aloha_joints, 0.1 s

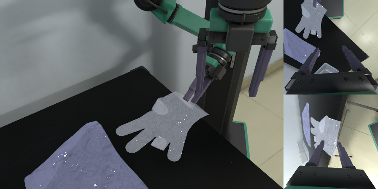R joints -4 18 -94 78 -42 -99 51, 205 -103 15, 64 -46 -62, -50 36 -79, 44. L joints 95 15 -105 102 92 -75 87, 420 -36 255, 0 0 -100, 0 100 0, 80. Torso joints 874. Camera 770 -86 545, -71 -22 -67, -23 97 -8
[1.660, 0.254, -1.835, 1.787, 1.605, -1.317, 1.518, 1.00, -0.078, 0.319, -1.647, 1.355, -0.735, -1.732, 0.882, 0.55, 0.874]

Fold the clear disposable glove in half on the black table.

[1.660, 0.254, -1.835, 1.787, 1.605, -1.317, 1.518, 1.00, -0.078, 0.316, -1.646, 1.346, -0.733, -1.727, 0.885, 0.55, 0.874]
